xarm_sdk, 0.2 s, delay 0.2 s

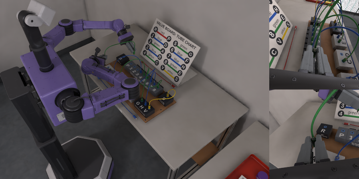R 424 169 1005, 74 53 -41, 59 -81 0, 11. L 616 120 1007, 4 -89 -46, -100 -4 0, 11. Base. Camera -35 -938 2045, 34 56 -76, 84 -54 -2
right.set_servo_cartesian([423.7, 169.5, 1004.6, 179.6, -65.7, 36.3])
right.set_gripper_position(104)
left.set_servo_cartesian([616.3, 119.6, 1007.0, -179.4, -62.9, -88.1])
left.set_gripper_position(104)
base.move(0.0, 0.0, 0.0)

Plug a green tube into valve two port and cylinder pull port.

right.set_servo_cartesian([438.9, 188.8, 914.8, 179.9, -67.6, 34.7])
right.set_gripper_position(3)
left.set_servo_cartesian([614.4, 86.8, 914.9, -178.9, -66.9, -86.7])
left.set_gripper_position(4)
